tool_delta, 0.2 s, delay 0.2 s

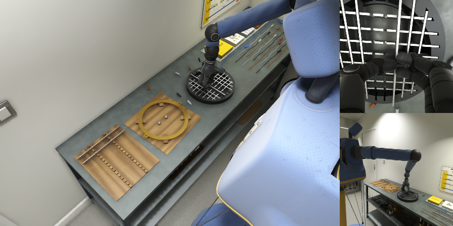R 229 1182 1149, 1 100 -1, -67 0 -74, 0, tips 0 -11 159, 15 9 161, -15 9 160. Camera 1233, 0 79 62, 100 0 0

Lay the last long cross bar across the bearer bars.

R500500507500499500500t500508494i500495498m500494497
